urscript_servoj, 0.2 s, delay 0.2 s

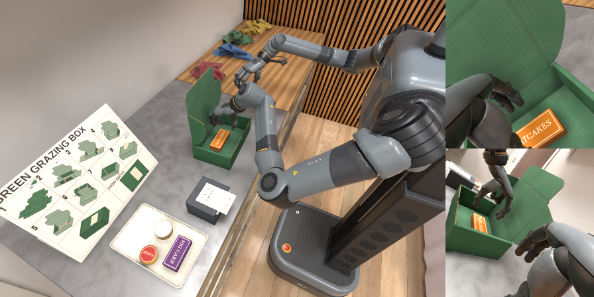R joints 16 49 -10 99 93 -62 -49, 584 -237 935, 17 30 -94, 44 83 34, 62, tips 17 8 123, 27 86 125, 6 86 124, -16 86 121. L joints 38 26 -56 101 12 -84 69, 578 12 898, 0 0 -100, -100 -5 0, 66, tips 17 -6 123, 27 -88 124, 6 -89 125, -13 -40 66. Torso joints 693. Base. Camera 259 657 1555, 30 -59 -75, -89 -45 -1
servoj([0.2746, 0.8620, -0.1746, 1.7357, 1.6240, -1.0747, -0.8587]) # right
rq_move(91) # right
set_thumb([0.017, 0.008, 0.123]) # right
set_index([0.027, 0.086, 0.125]) # right
set_middle([0.006, 0.086, 0.124]) # right
set_ring([-0.016, 0.086, 0.121]) # right
servoj([0.6626, 0.4511, -0.9813, 1.7594, 0.2009, -1.4617, 1.2128]) # left
rq_move(80) # left
set_thumb([0.017, -0.006, 0.123]) # left
set_index([0.027, -0.088, 0.124]) # left
set_middle([0.006, -0.089, 0.125]) # left
set_ring([-0.013, -0.040, 0.066]) # left
set_torso([0.693])
set_base([0.000, 0.000, 0.0000])

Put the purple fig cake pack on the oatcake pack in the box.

servoj([0.2751, 0.8602, -0.1769, 1.7328, 1.6224, -1.0733, -0.8609]) # right
servoj([0.5004, 0.6165, -0.9398, 2.1027, 0.1700, -1.5863, 1.2136]) # left
rq_move(81) # left
set_index([0.028, -0.088, 0.124]) # left
set_torso([0.695])
set_base([0.000, 0.000, 0.0001])
